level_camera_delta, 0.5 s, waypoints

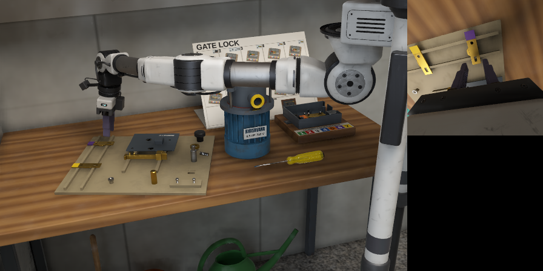R -328 596 1393, -15 99 2, 9 0 100, 34. Base. Camera 663, -2 41 91, 100 5 0

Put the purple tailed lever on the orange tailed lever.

R501538501500499500500 B500500500
